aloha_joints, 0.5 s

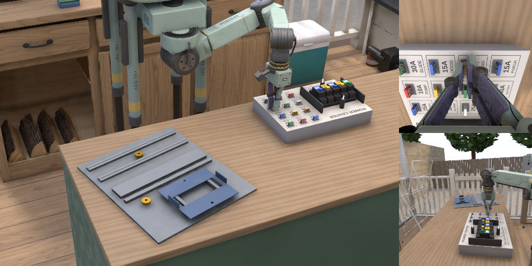R joints -97 106 71 119 66 98 63, 551 213 934, 0 0 -100, -100 0 0, 4. Torso joints 587. Base. Camera 2031 -745 2005, -75 34 -56, 41 91 2
[-1.687, 1.856, 1.241, 2.079, 1.160, 1.704, 1.103, 0.03, 0.587, 0.000, 0.000, 0.000]

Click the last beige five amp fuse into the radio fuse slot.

[-1.686, 1.857, 1.239, 2.077, 1.159, 1.706, 1.103, 0.16, 0.588, 0.000, 0.000, 0.000]
